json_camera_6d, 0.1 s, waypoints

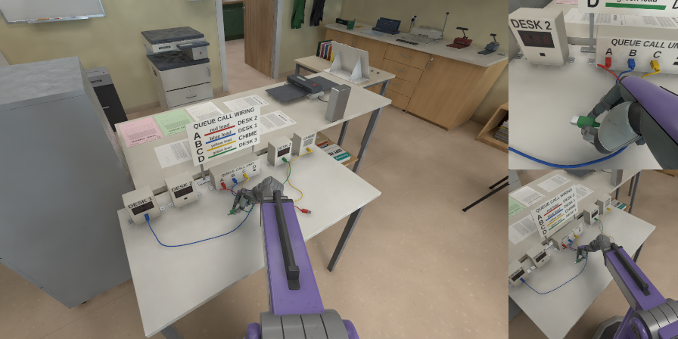R -79 169 971, -47 82 33, -30 -50 81, 0, tips 16 38 121, 16 63 122, 7 33 70, -8 29 64, -17 31 57. Base. Camera 828, 0 -75 -66
{"arm": {"position": [-0.079, 0.169, 0.971], "rotation": [-0.828, -0.285, -0.483, -0.301, -0.503, 0.811], "gripper": 0.000, "thumb": [0.016, 0.038, 0.121], "index": [0.016, 0.063, 0.122], "middle": [0.007, 0.033, 0.070], "ring": [-0.008, 0.029, 0.064], "little": [-0.017, 0.031, 0.057]}, "base": [0.000, 0.000, 0.000]}

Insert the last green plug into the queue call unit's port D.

{"arm": {"position": [-0.058, 0.136, 0.982], "rotation": [-0.885, -0.397, -0.242, -0.012, -0.500, 0.866], "gripper": 0.000, "thumb": [0.018, 0.058, 0.113], "index": [0.019, 0.043, 0.116], "middle": [0.007, 0.033, 0.070], "ring": [-0.008, 0.029, 0.063], "little": [-0.017, 0.031, 0.057]}, "base": [0.000, 0.000, 0.000]}
